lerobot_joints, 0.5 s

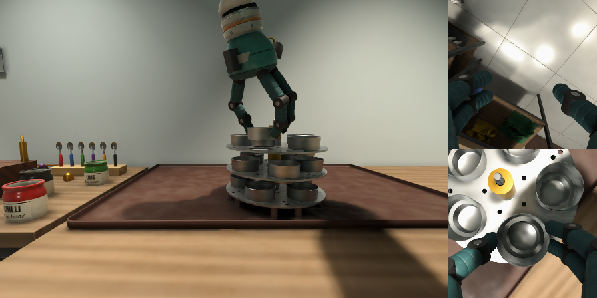R joints 19 130 16 127 -69 87 54, 361 -374 157, -3 -34 -94, -100 9 0, 48, tips 0 -33 145, 12 31 146, -12 32 146. L joints 142 98 -104 109 -69 91 113, 456 357 176, 0 0 -100, 24 97 0, 66, tips 0 42 145, 12 -41 147, -12 -40 147. Torso joints 376. Base. Head -46 7. Camera 158 -66 160, 69 -71 -12, -72 -70 0
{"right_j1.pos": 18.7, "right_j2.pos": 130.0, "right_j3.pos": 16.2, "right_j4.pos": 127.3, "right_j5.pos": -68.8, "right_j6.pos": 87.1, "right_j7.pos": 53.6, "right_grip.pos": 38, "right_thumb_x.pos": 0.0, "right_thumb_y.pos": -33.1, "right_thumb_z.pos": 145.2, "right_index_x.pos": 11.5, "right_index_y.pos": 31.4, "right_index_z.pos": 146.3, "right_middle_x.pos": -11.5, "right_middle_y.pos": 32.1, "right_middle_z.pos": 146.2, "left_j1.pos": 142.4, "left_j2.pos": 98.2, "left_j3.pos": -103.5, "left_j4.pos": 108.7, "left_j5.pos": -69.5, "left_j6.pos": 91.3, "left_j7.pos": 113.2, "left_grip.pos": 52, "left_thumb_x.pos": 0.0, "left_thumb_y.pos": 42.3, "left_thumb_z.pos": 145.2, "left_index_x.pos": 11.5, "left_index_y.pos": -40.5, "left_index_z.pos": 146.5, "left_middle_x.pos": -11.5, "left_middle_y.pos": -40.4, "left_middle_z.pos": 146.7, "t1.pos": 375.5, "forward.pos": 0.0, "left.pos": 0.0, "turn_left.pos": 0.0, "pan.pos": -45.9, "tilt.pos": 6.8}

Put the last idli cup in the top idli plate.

{"right_j1.pos": 18.1, "right_j2.pos": 130.0, "right_j3.pos": 16.2, "right_j4.pos": 127.1, "right_j5.pos": -69.1, "right_j6.pos": 86.2, "right_j7.pos": 53.6, "right_grip.pos": 26, "right_thumb_x.pos": 0.0, "right_thumb_y.pos": -22.6, "right_thumb_z.pos": 143.2, "right_index_x.pos": 11.5, "right_index_y.pos": 23.8, "right_index_z.pos": 145.1, "right_middle_x.pos": -11.5, "right_middle_y.pos": 24.2, "right_middle_z.pos": 144.6, "left_j1.pos": 142.4, "left_j2.pos": 98.2, "left_j3.pos": -103.5, "left_j4.pos": 108.7, "left_j5.pos": -69.5, "left_j6.pos": 91.3, "left_j7.pos": 113.2, "left_grip.pos": 53, "left_thumb_x.pos": 0.0, "left_thumb_y.pos": 42.5, "left_thumb_z.pos": 145.1, "left_index_x.pos": 11.5, "left_index_y.pos": -40.4, "left_index_z.pos": 146.4, "left_middle_x.pos": -11.5, "left_middle_y.pos": -40.8, "left_middle_z.pos": 146.7, "t1.pos": 375.5, "forward.pos": 0.1, "left.pos": -0.1, "turn_left.pos": 0.0, "pan.pos": -45.7, "tilt.pos": 6.9}
